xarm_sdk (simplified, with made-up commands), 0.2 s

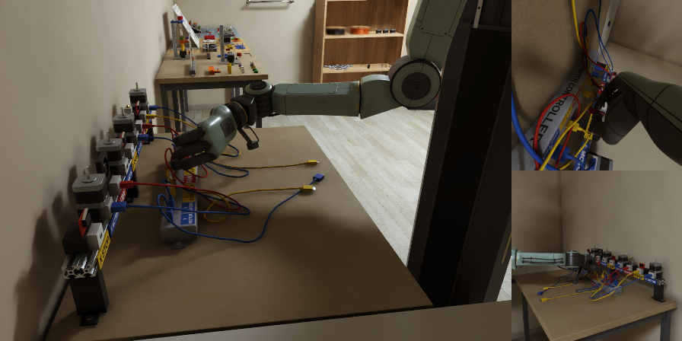R 625 -215 81, 87 -34 -35, 39 92 6, 0, tips 22 44 129, 25 68 132, 8 53 76, -13 51 68. Base. Camera 834 571 434, -42 -80 -43, -88 47 -1
arm.set_servo_cartesian([624.6, -215.4, 80.9, 169.9, 69.4, 147.8])
arm.set_gripper_position(0)
arm.move_thumb(21.7, 43.6, 128.6)
arm.move_index(25.0, 67.9, 131.6)
arm.move_middle(8.4, 53.2, 76.4)
arm.move_ring(-13.4, 50.8, 67.9)
base.move(0.0, 0.0, 0.0)

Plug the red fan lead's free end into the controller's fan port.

arm.set_servo_cartesian([624.2, -214.1, 72.9, 169.9, 69.4, 147.8])
arm.set_gripper_position(3)
arm.move_thumb(25.8, 66.2, 115.4)
arm.move_index(29.0, 46.0, 116.7)
arm.move_middle(8.4, 53.3, 76.3)
arm.move_ring(-13.4, 50.8, 67.8)
base.move(0.1, 0.0, 0.0)
